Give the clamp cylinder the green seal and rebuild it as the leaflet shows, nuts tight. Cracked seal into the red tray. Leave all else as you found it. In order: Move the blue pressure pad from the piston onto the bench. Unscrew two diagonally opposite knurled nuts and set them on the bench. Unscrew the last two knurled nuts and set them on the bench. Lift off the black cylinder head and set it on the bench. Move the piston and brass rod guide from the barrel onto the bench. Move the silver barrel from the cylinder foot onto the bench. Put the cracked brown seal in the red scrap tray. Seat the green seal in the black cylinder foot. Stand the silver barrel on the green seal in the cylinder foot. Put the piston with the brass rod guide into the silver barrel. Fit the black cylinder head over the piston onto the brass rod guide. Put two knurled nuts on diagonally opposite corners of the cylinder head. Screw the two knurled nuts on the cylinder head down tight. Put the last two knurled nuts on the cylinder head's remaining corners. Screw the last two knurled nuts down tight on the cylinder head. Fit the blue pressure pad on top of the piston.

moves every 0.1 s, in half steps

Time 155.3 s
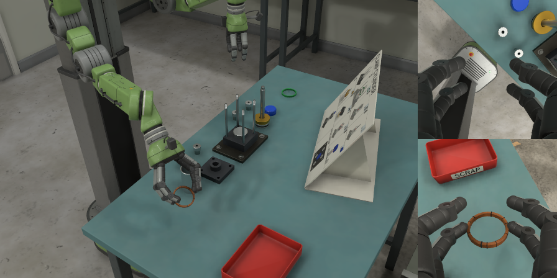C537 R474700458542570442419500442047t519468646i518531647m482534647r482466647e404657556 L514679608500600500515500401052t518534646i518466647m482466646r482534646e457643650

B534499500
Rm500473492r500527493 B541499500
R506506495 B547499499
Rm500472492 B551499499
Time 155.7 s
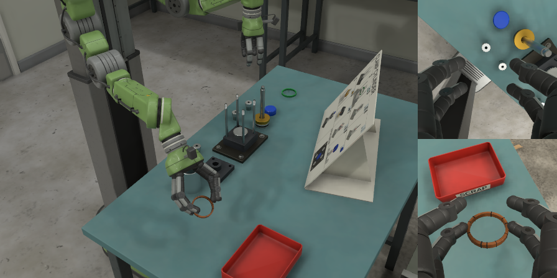C537 R488701447541571442419500442047t519468646i518531647m482534647r482466647e417657546 L528679597500600500514500401052t518534646i518466647m482466646r482534646e470643640

Rr500528492 B553499500
B554499500
B553499500
Rm500471492r500529492 B550500500
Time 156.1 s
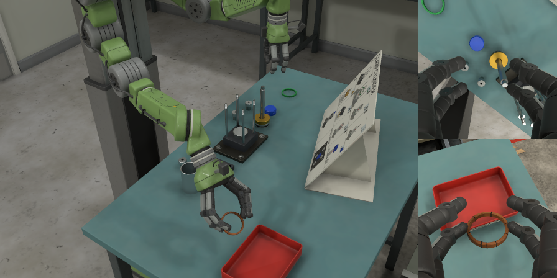C537 R506701433541571443419500442047t519468646i518531647m482534647r482466647e435657532 L547679583500600500514500401052t518534646i518466647m482466646r482534646e488643626

B545500500
Rm500471491 B538499499
Rr500530491 B530499500
Rm500470491 B522500500
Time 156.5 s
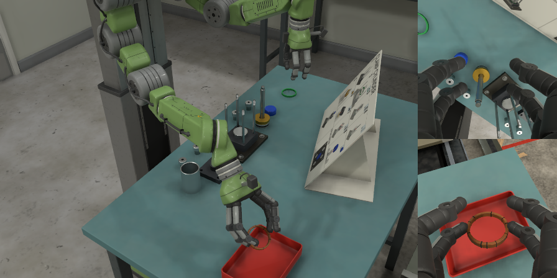C537 R520701422541571443419500442047t519468646i518531647m482533647r482466647e448657522 L561680573499600500514500401052t518534646i518466647m482466646r482534646e501643616

B513500500
hold
Rr500531491
Rm500469490
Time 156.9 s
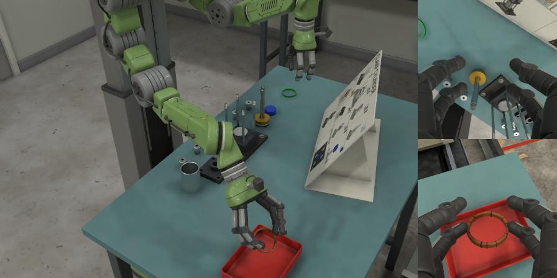C537 R522701421541571442419500442047t519468646i518531647m482533647r482466647e451657520 L563679571500600500514500401052t518534646i518466647m482466646r482534646e504643615

Rr500531490
Rr500532490
hold
Rm500468490
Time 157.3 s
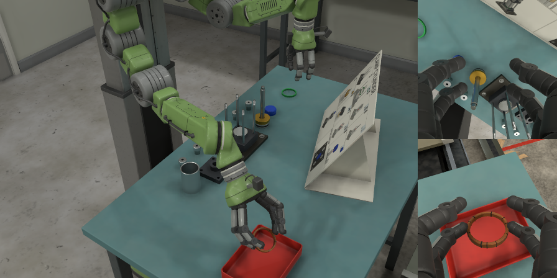C537 R522701421541571442419500442047t519468646i518531647m482533647r482466647e451657520 L563679571500600500514500401052t518534646i518466647m482466646r482534646e504643614

hold
hold
Rm500467489r500533489
hold
